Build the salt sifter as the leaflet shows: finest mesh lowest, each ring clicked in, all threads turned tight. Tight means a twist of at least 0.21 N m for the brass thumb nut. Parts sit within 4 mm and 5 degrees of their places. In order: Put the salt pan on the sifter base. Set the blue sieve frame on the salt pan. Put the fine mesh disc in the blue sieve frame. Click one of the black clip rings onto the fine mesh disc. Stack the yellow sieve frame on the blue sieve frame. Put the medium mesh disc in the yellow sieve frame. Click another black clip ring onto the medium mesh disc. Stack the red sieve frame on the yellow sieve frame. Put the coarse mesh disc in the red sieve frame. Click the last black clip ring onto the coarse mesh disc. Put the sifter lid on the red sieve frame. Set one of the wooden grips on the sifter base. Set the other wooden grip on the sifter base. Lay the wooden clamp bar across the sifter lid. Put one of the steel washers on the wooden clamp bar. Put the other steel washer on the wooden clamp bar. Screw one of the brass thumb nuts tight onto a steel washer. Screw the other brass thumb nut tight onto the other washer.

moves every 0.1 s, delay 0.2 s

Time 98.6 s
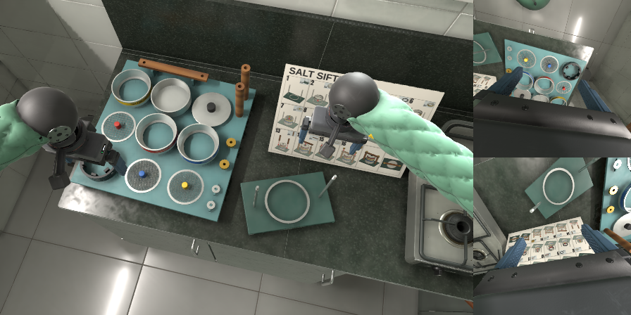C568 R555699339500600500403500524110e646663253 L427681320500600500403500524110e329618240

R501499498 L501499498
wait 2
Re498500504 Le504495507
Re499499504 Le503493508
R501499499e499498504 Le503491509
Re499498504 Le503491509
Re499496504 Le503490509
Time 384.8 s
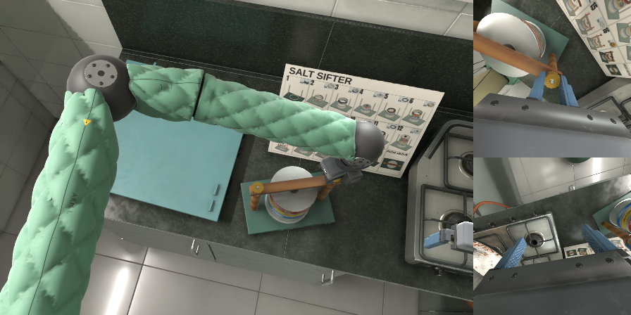C568 R618697277500600500403500524110e680639168 L564722326500600500599500515027e442634335

L498499499500553500500
L498499499500554500500e504509500
L498499499500555500500
L498499499500554500500e505506500
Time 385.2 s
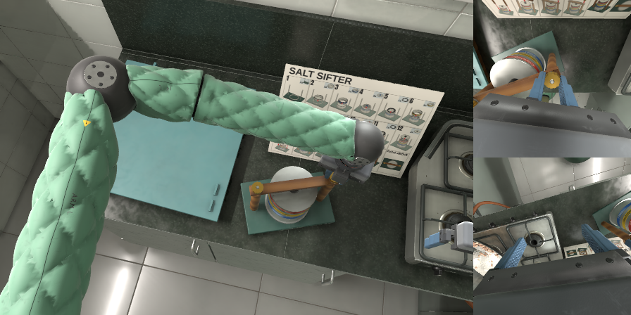C568 R618698277500600500403500524110e680638168 L564722326500600500580500440027e441635335

Re500500505 L498499499500548500500
L498499499500539500512e508503499
Re500504505 L498498499500522500500
L499498499500507500500
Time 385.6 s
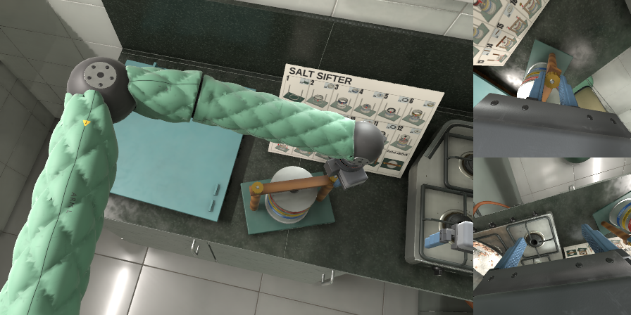C568 R618698277500600500403500524110e680639168 L564722326500600500517500401027e441636335

hold
L498500499500497500500
L498498499500484500500
L499498499500469500500
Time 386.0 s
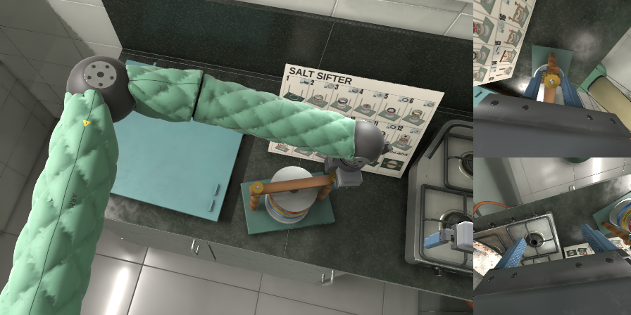C568 R618698277500600500403500524110e680638168 L564722326500600500505500400039e441635335

L499499499500457500500
L499499499500449500500e508503499
Re500499505 L499498499500446500500
L499497499500446500500
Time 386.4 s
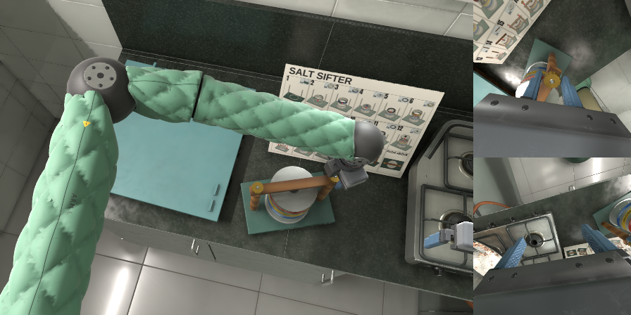C568 R618697277500600500403500524110e680639168 L564722326500600500553500415039e441635335

L498497499500446500500
L498500499500445500500
L499499499500446500500e508501499
L499499499500447500500
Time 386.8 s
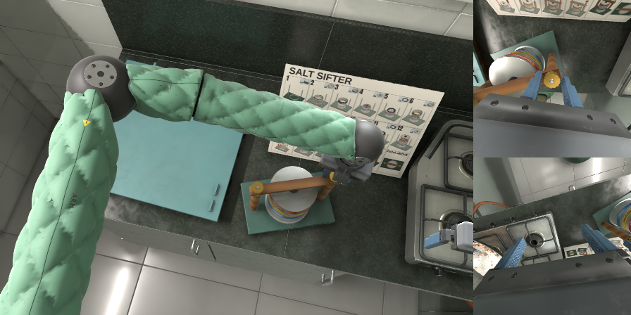C568 R618698277500600500403500524110e680638168 L564722326500600500598500481039e441635335

L499498499500446500500
L499497499500446500500e506503500
L498498499500446500500
L498498499500445500500e509499499
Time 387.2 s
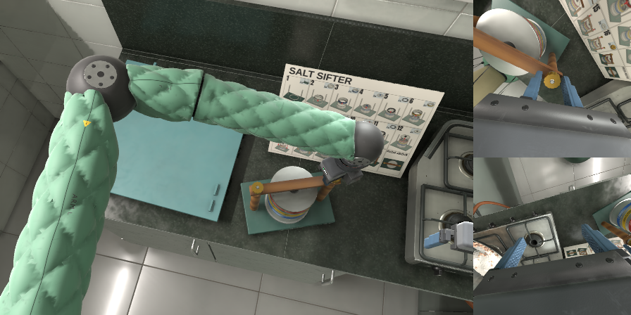C568 R618697277500600500403500524110e680638168 L564722326500600500582500557039e442634335

L498500499500446500500
L499498499500447500500e508500499
L499498499500446500500
L499498499500446500500
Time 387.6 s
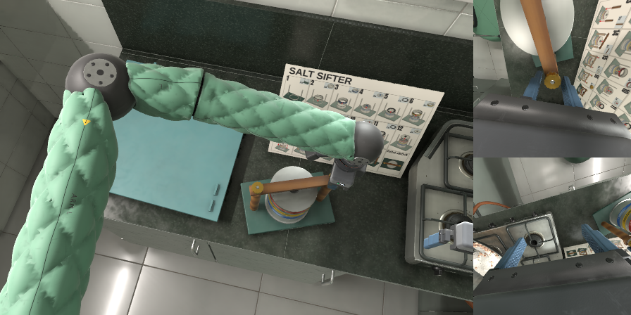C568 R618698277500600500403500524110e680638168 L564722326500600500514500599039e442632335

L499499499500446500500e508501499
L498499500500446500500
L499498499500446500500e507500499
L499498499500447500500
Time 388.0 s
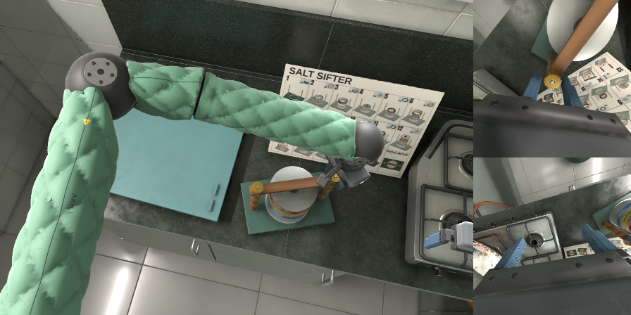C568 R618698277500600500403500524110e680639168 L564722326500600500437500578039e443631335

L499498499500446500500e508500499
L498498499500446499500
L499498499500446499500e505501500
L498499499500446500500
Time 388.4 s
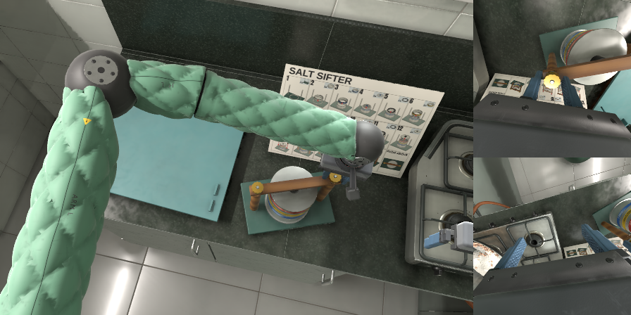C568 R618697277500600500403500524110e680639168 L564722326500600500400500509039e443629335

L499499499500445500500e509499499
L499500499500446500500
L499497499500452500500e507499499
L498498499500461500500
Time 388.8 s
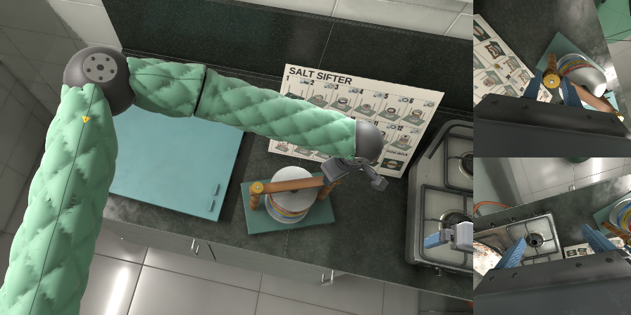C568 R618698277500600500403500524110e680638168 L564722326500600500425500434039e444627334

L498498499500477500500
hold
hold
hold
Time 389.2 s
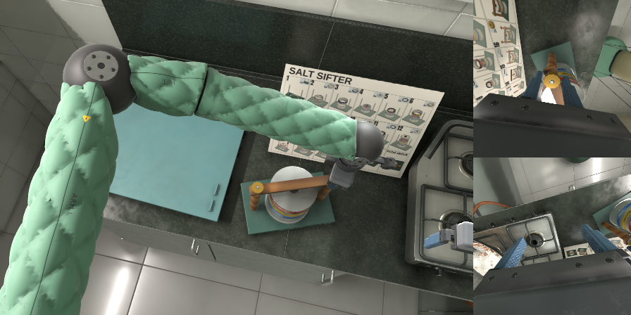C568 R618698277500600500403500524110e680638168 L564722326500600500463500407039e444626334

L499499499501516500461e505505500
L499499499500532500500
L499498499500544500500e506508500
L499498499500552500500
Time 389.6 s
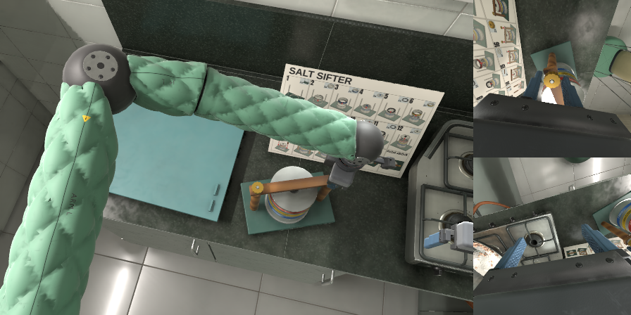C568 R618697277500600500403500524110e680638168 L564722326500600500449500414030e444627334

L499498499500556500500e503511501
L498498499500556499500
L498499499500556499500e505508500
L498499499500556500500
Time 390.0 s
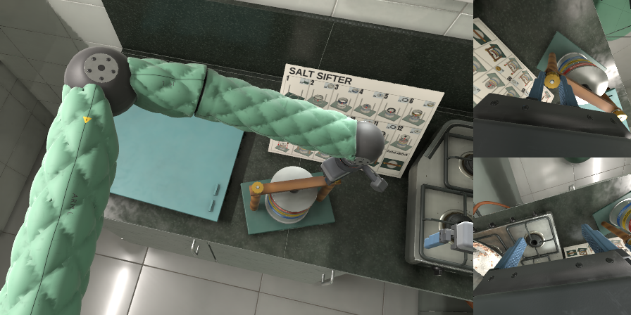C568 R618697277500600500403500524110e680637168 L564722326500600500403500474027e443629335

L499499499500556500500
L498499499500553500500e506508500
L498499499500545500500
L498499499500534500500
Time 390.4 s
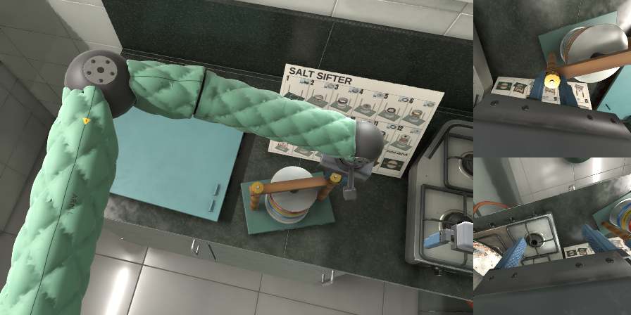C568 R618697277500600500403500524110e680638168 L564722326500600500416500554027e443631335

L498499499500528500500
L498499499500527500500e506506500
L498499499500527500500
L498499499500528500500
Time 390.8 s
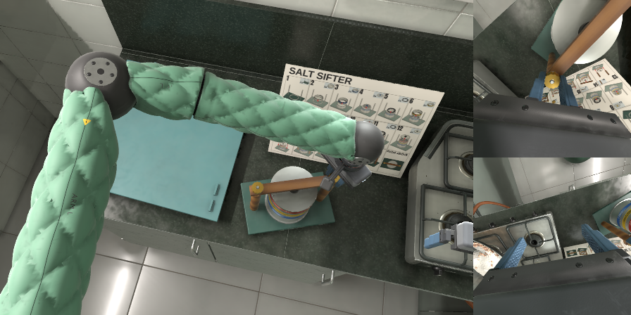C568 R618697277500600500403500524110e680638168 L564722326500600500453500588027e442632335

L498498499500528500500e505507500
L498498499500527500500
L498498499500527500500e508503499
L498498499500528500500
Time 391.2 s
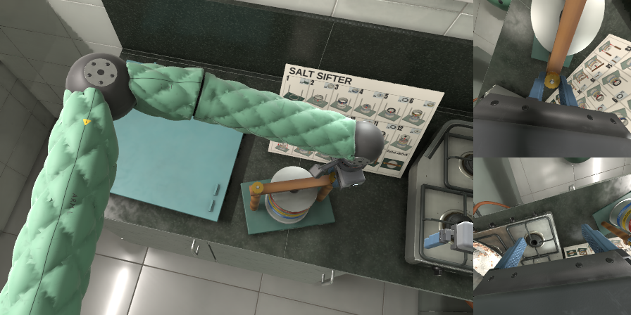C568 R618697277500600500403500524110e680638168 L564722326500600500492500600027e442633335

L498498499500528500500
L498498499500527500500
L498498499500526500500e506505500
L498498499500527500500
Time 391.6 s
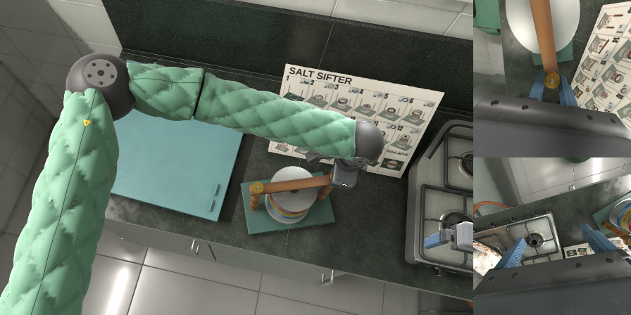C568 R618697277500600500403500524110e680639168 L564722326500600500533500594027e442633335

L498498499500528500500
L498498499500527500500e505506500
Re500501505 L498498499500527500500
L498498499500527500500e508503499
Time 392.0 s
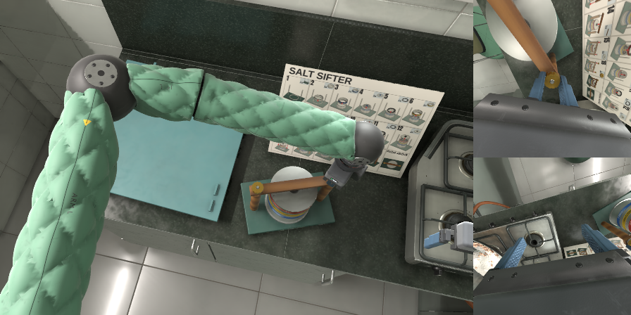C568 R618698277500600500403500524110e680638168 L564722326500600500568500573027e442634335

L498498499500527500500
L498498499500527500500
L498498499500528500500
L498498499500527500500e505505500
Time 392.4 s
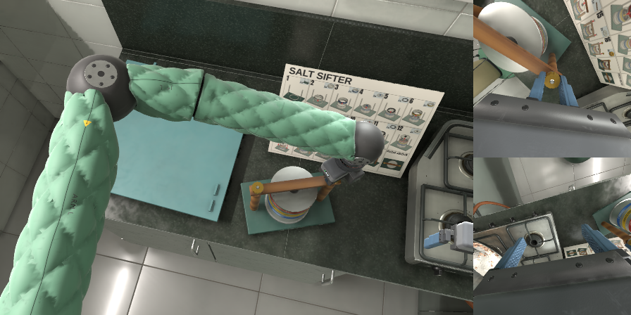C568 R618697277500600500403500524110e680639168 L564722326500600500591500540027e442634335

L498498499500521500500
Re500502505 L498498499500490500500
hold
hold
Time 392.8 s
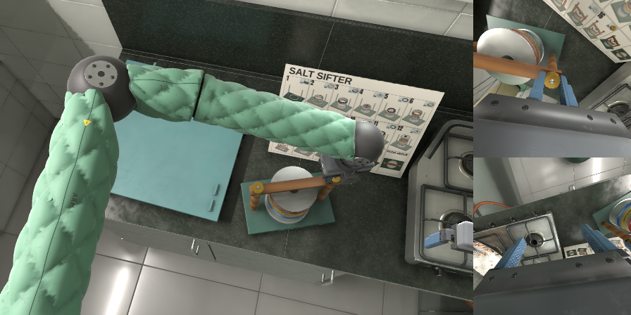C568 R618697277500600500403500524110e680638168 L564722326500600500599500513027e442635335

hold
hold
L498498499500504500500
L498498499500510500500
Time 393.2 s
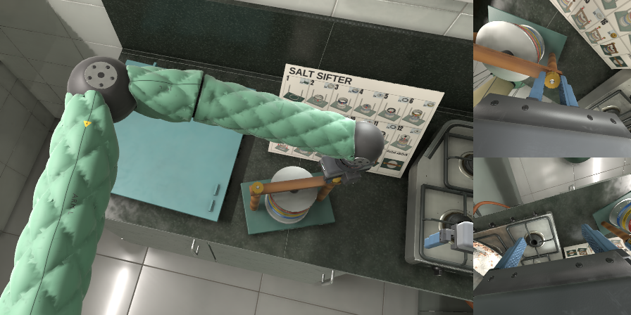C568 R618697277500600500403500524110e680639168 L564722326500600500597500524027e441635335

L498498499500514500500
L498498499500514500500
L498498499500510500500
hold
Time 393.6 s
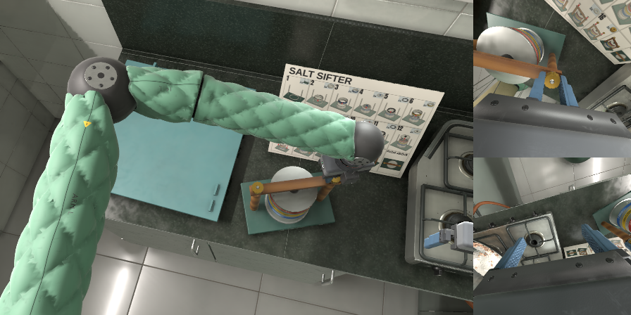C568 R618697277500600500403500524110e680639168 L564722326500600500599500511027e441636335

hold
L498498499500502500513
hold
hold
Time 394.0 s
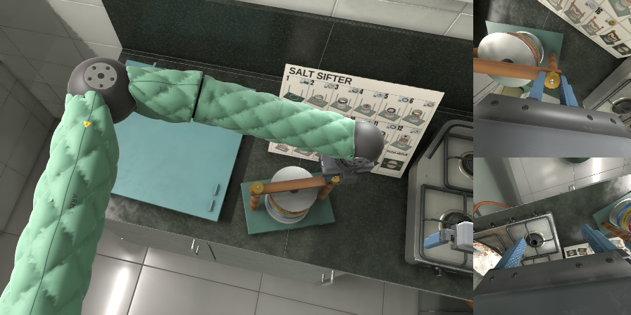C568 R618697277500600500403500524110e680639168 L564722326500600500600500506027e441636335

hold
hold
hold
L499491499500500500520e507496499
